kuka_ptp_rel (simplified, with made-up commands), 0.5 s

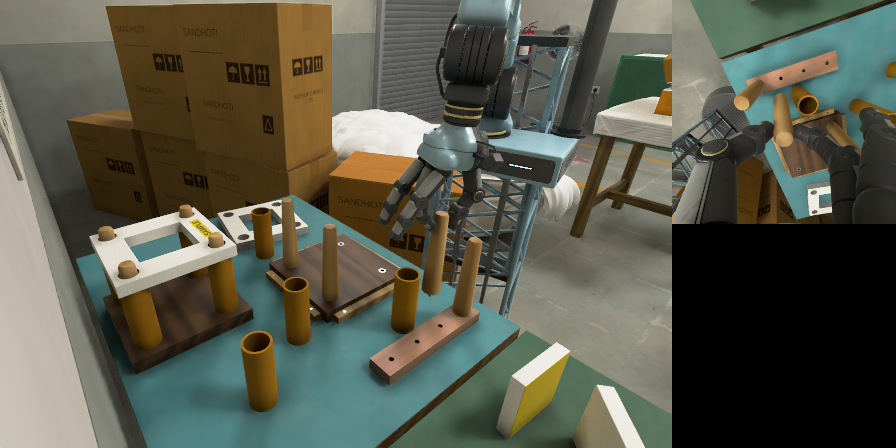R joints -13 16 1 126 -5 36 53, 556 109 1122, 5 -4 -100, 82 -57 6, 21, tips 0 -24 175, 30 105 172, 0 21 177, -30 99 174. Torso joints 628. Base. Camera 1185 343 1453, -70 -53 -47, -60 80 0

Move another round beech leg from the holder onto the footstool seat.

PTP_REL {A1 12.98, A2 -3.47, A3 6.19, A4 5.06, A5 1.52, A6 -2.38, A7 -42.55}
GRIP(6.5)
SET_index({index_x 0.0, index_y -5.2, index_z 2.3})
SET_ring({ring_x 0.0, ring_y -3.0, ring_z 1.8})
